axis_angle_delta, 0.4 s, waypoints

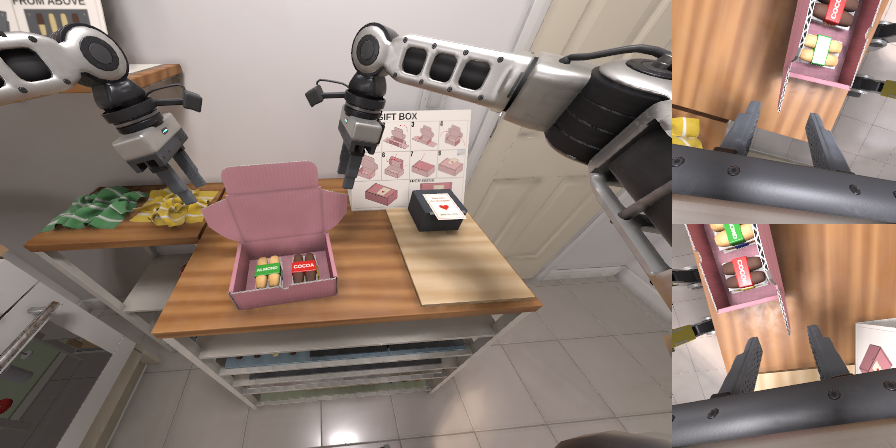R 528 -106 229, 0 20 -98, 100 -1 0, 50. L 529 193 229, 0 -21 -98, -100 1 0, 50. Base. Head -10 42. Camera 122 -15 467, 73 -13 -67, -17 -98 0

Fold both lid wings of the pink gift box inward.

right position: 0.3 1.3 -6.2; rotation: 0.07 0.69 0.72 0.7
left position: 0.2 -1.3 -6.2; rotation: 0.19 0.98 0.03 0.5
base: 0.0 0.0 0.0
